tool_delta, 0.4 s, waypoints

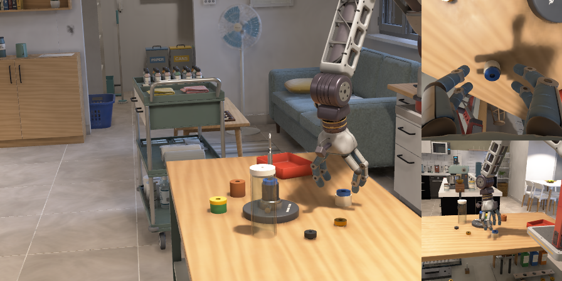R 313 507 1652, 14 97 19, -80 0 61, 77, tips 18 -47 146, 18 47 147, -18 46 147, -18 -46 146. Camera 572, -1 23 97, 100 3 0

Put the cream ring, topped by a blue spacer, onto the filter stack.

R507500526500500500477t500513500i500488500m500488500r500512500
